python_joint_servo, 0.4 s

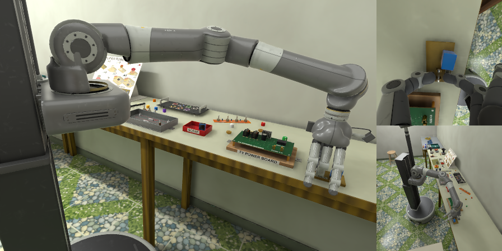R joints 2 85 -72 60 49 92 65, 673 -367 820, 0 0 -100, -89 -46 0, 15, tips 0 -20 158, 30 124 157, 0 18 160, -30 124 157. Torso joints 766. Camera -12 -619 1171, 52 78 -36, 84 -54 5
arm.servo_j([0.043, 1.479, -1.253, 1.040, 0.848, 1.612, 1.142])
arm.gripper.move(0.015)
arm.move_thumb(0.000, -0.020, 0.158)
arm.move_index(0.030, 0.124, 0.157)
arm.move_middle(0.000, 0.018, 0.160)
arm.move_ring(-0.030, 0.124, 0.157)
torso.move(0.766)

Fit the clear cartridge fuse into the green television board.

arm.servo_j([0.044, 1.482, -1.251, 1.039, 0.852, 1.607, 1.144])
arm.gripper.move(0.009)
arm.move_thumb(0.000, -0.015, 0.158)
arm.move_middle(0.000, 0.014, 0.160)
